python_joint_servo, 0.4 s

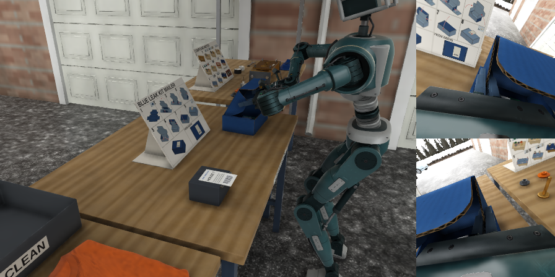R joints 83 28 -116 119 2 -93 118, 510 -96 149, 94 -8 -33, -11 -99 -7, 3. L joints 66 35 -97 121 -7 -94 103, 505 119 148, 93 12 -34, 16 -99 7, 3. Torso joints 401. Base. Camera -18 1556 666, 40 -82 -42, -90 -44 -1
right.servo_j([1.454, 0.482, -2.016, 2.085, 0.036, -1.631, 2.061])
right.gripper.move(0.003)
left.servo_j([1.152, 0.607, -1.698, 2.117, -0.123, -1.644, 1.803])
left.gripper.move(0.003)
torso.move(0.401)
base.move(0.000, 0.000, 0.000)

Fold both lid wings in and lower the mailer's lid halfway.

right.servo_j([1.264, 0.432, -2.163, 1.961, -0.453, -1.767, 2.166])
right.gripper.move(0.004)
left.servo_j([1.039, 0.569, -1.911, 1.992, -0.621, -1.690, 1.971])
left.gripper.move(0.004)
